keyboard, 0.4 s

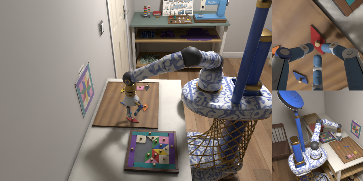R -63 857 946, 0 100 0, -99 0 -13, 19, tips 0 -17 147, 15 9 146, -15 9 147. Base. Camera 1717, -3 59 81, 100 5 0

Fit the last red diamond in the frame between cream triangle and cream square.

> f19 w1
